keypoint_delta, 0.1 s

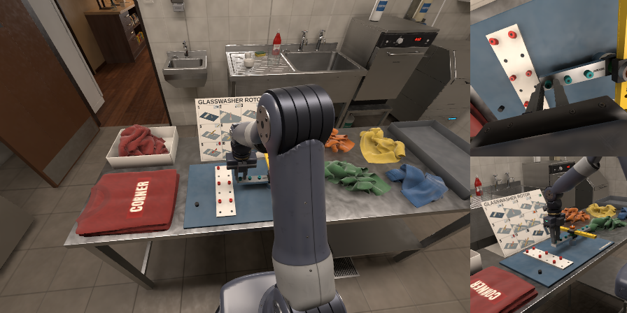R 23 616 499, 0 100 0, 100 0 10, 22. Base. Head -6 45. Camera 706, 0 71 71, 100 0 0

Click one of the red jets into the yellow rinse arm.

R493488513500499500500499500 B500500500
